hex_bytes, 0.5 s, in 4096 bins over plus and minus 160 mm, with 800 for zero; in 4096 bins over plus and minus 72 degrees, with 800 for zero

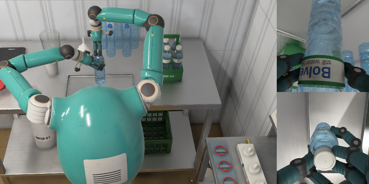R -184 1151 1443, 0 100 1, 11 1 -99, 20, tips 0 -18 144, 12 20 146, -12 18 145. L -185 1234 1440, 59 67 44, -61 2 79, 47, tips 0 32 145, 12 -32 146, -12 -32 146. Base. Camera 1384, 2 71 70, 100 -3 0

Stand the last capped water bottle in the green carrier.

8077EE8047FD7FECE9F46800800800800800800800800800800800800800800800BE4800800800800800800800800800800800800
